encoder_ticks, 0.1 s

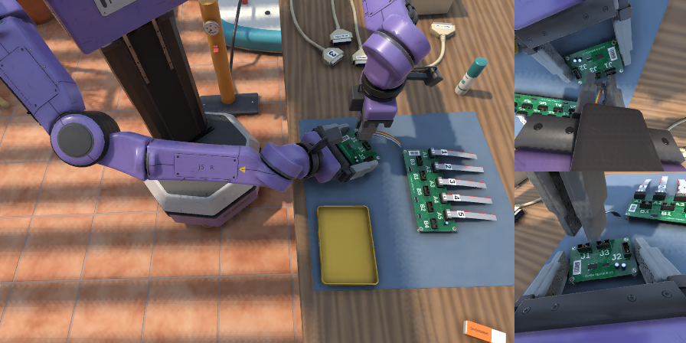R joints 53 6 108 59 99 37 -74, 574 177 823, 18 90 -41, 98 -19 0, 94. L joints 66 36 114 84 29 119 51, 570 192 872, 0 0 -100, -76 65 0, 16. Torso joints 725. Camera 763 -191 1454, -39 24 -89, 62 78 -6
2655,2113,3275,2719,3178,2466,1204,94,2800,2460,3349,3001,2381,3406,2630,16,725

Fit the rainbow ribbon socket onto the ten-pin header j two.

2650,2141,3275,2751,3177,2466,1209,94,2843,2447,3307,2966,2424,3383,2435,0,725
